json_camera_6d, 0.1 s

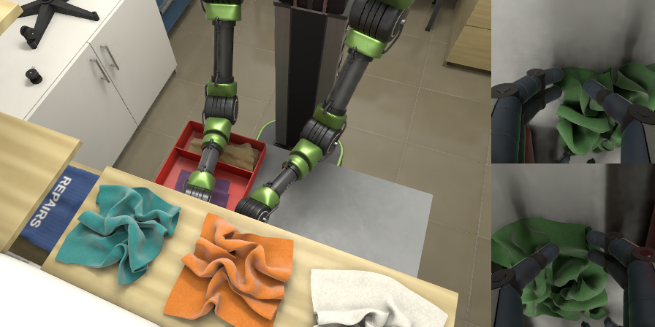R -170 298 1161, -1 65 76, 40 -69 60, 30, tips 0 -24 145, 12 23 147, -12 23 147. L -9 328 1133, 0 63 78, -39 72 -58, 23, tips 0 20 145, 12 -19 147, -12 -20 147. Base. Camera 1183, -8 -48 -88
{"right": {"position": [-0.170, 0.298, 1.161], "rotation": [-0.915, -0.312, 0.254, 0.402, -0.691, 0.601], "gripper": 0.030, "thumb": [0.000, -0.024, 0.145], "index": [0.012, 0.023, 0.147], "middle": [-0.012, 0.023, 0.147]}, "left": {"position": [-0.009, 0.328, 1.133], "rotation": [0.923, 0.296, -0.246, -0.385, 0.717, -0.581], "gripper": 0.023, "thumb": [0.000, 0.020, 0.145], "index": [0.012, -0.019, 0.147], "middle": [-0.012, -0.020, 0.147]}, "base": [0.000, 0.000, 0.000]}

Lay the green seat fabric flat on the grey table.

{"right": {"position": [-0.170, 0.304, 1.168], "rotation": [-0.915, -0.313, 0.254, 0.402, -0.736, 0.545], "gripper": 0.030, "thumb": [0.000, -0.025, 0.145], "index": [0.012, 0.023, 0.147], "middle": [-0.012, 0.023, 0.147]}, "left": {"position": [-0.009, 0.335, 1.138], "rotation": [0.923, 0.296, -0.247, -0.385, 0.749, -0.540], "gripper": 0.024, "thumb": [0.000, 0.021, 0.145], "index": [0.012, -0.020, 0.147], "middle": [-0.012, -0.020, 0.147]}, "base": [0.000, 0.000, 0.000]}
